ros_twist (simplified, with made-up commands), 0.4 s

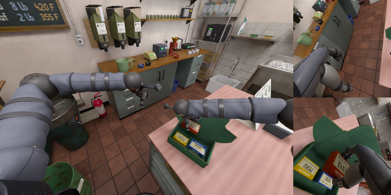R 533 -159 197, -16 -31 -94, 89 -46 0, 57, tips 16 8 125, 23 80 126, 6 81 125, -10 42 59, -21 40 53. L 561 135 303, 0 0 -100, -100 0 0, 79, tips 15 0 125, 24 -94 126, 6 -94 125, -10 -41 66, -22 -39 59. Base. Camera 134 19 697, 75 17 -64, 23 -97 0

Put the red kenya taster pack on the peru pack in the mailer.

right_twist: {linear: {x: -0.001, y: 0.036, z: -0.218}, angular: {x: 0.00, y: -0.01, z: -0.02}}
right_gripper: {position: 0.042}
right_thumb: {thumb_x: 0.000, thumb_y: 0.000, thumb_z: 0.000}
right_index: {index_x: 0.000, index_y: 0.000, index_z: 0.000}
right_middle: {middle_x: 0.000, middle_y: 0.000, middle_z: 0.000}
right_ring: {ring_x: 0.000, ring_y: 0.000, ring_z: 0.000}
right_little: {little_x: 0.000, little_y: 0.000, little_z: 0.000}
left_twist: {linear: {x: 0.000, y: 0.000, z: 0.000}, angular: {x: 0.00, y: 0.00, z: 0.00}}
left_gripper: {position: 0.079}
left_thumb: {thumb_x: 0.000, thumb_y: 0.000, thumb_z: 0.000}
left_index: {index_x: 0.000, index_y: 0.000, index_z: 0.000}
left_middle: {middle_x: 0.000, middle_y: 0.000, middle_z: 0.000}
left_ring: {ring_x: 0.000, ring_y: 0.000, ring_z: 0.000}
left_little: {little_x: 0.000, little_y: 0.000, little_z: 0.000}
cmd_vel: {linear: {x: 0.000, y: 0.000}, angular: {z: 0.000}}
